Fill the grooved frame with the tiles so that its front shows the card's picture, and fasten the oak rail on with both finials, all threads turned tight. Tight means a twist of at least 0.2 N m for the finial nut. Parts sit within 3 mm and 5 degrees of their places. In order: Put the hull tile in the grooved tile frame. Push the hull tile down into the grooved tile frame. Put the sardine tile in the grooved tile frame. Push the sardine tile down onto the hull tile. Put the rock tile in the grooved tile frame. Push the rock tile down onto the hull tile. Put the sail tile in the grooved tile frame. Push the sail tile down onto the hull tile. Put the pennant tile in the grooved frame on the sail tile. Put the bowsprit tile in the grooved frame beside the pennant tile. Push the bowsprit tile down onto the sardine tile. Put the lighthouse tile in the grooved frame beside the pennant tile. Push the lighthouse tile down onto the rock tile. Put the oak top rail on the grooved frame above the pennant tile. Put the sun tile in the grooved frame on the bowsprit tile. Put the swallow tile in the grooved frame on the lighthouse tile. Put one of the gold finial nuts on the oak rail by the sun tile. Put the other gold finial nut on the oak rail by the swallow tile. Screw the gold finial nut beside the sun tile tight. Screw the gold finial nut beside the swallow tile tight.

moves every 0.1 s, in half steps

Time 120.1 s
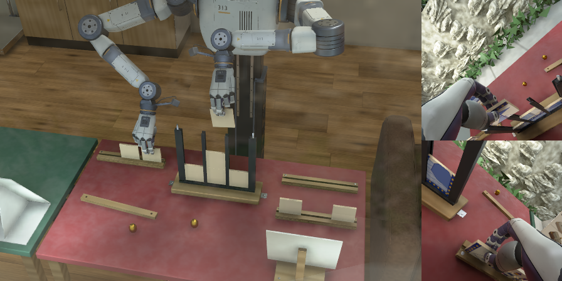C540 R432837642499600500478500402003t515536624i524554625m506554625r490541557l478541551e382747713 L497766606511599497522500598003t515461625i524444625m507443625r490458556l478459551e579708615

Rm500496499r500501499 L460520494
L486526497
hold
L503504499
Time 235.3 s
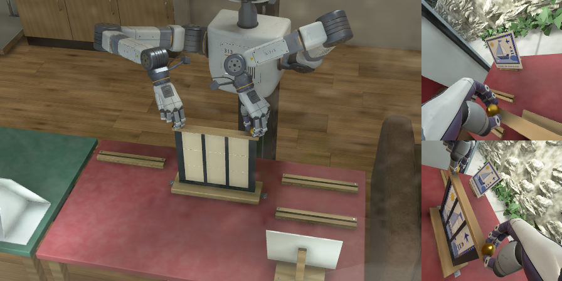C540 R462782613500600501535501406018t514531624i524566625m506562624r491540560l479539555e398746695 L525782598500600500448500585018t517469624i524437625m506435626r490460561l479460555e589709630

R504498497499606502500t503520493m500492497l500500498 L501500498499604502500r500500497l500500498
R502498497499608502500t503521493i498489497m499491497r500501497 L502500497499608502500l500500498e612546500
R503498495499612502500l500501498 L502500497499612502500t499480493i499508497r500499497l500500498
R501498494499616502500e571438439 L502498497500614500500l500499498
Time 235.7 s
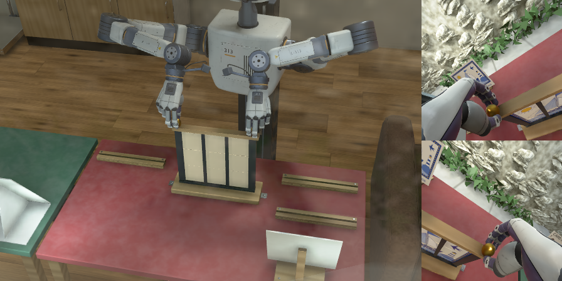C540 R462782613501600500462500407017t513531624i524565625m505561625r491541557l479540552e405735691 L525782599500600500520500598018t516469624i524438625m506435626r490460558l479460553e610718629

R499498493500614500500 L503500495502612501500t499478492
R499498493502610501500t506522492i499491497m500493497r499501499l500501499e583454434 L501500494502608501500r499499499e579576503
R498500495502608501500e587460438 L501498494501604503500r499499499l500499499
R498500495501606503500e600442452 L499498493499602502500e538586480
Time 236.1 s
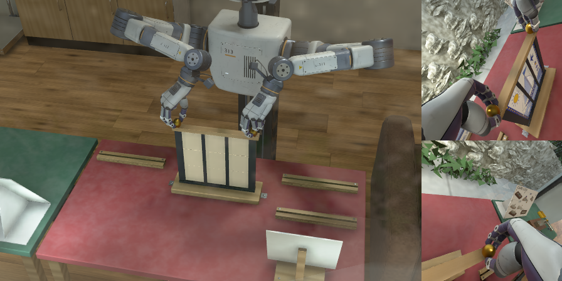C540 R462782613501600500410501457017t509530623i524563625m505561625r490542556l478541551e420726679 L526782599501600500580499560018t516469624i524438625m506435626r490459557l478459551e625732629

R498500495501606503500t511523493i498493498r500502499l500501500e611430468 L499498493501602503500e517604461
R498498492502608501500e605448467 L500498491501606503500r500499499e494602453
R496498491502612501500t514522493i498492498 L498500492502610501500
R497498489500612500500 L496500491502612501500
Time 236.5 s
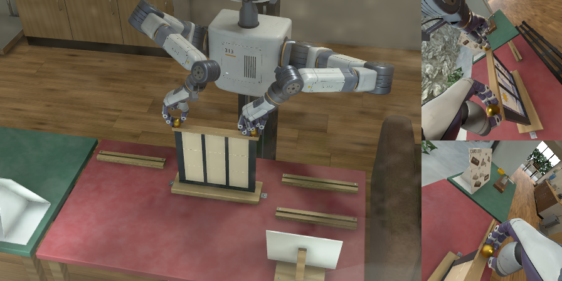C540 R463782614500600500402500518012t505534622i524563625m505558623r490543556l478542551e438717672 L526782599501600499600499502018t518469624i524437625m506436626r490458556l478458551e625750621

R495498488500600500500t511518494m500494497e547516460 L495498493503598502500t496479492r500499500
R495498488500578500500e545502477 L495498493503576502500
R495496488500544500500t513518494i499490497m500492497e533494491 L496498495502544501500t492479493m500510496
Rt515517495 Lt490480493
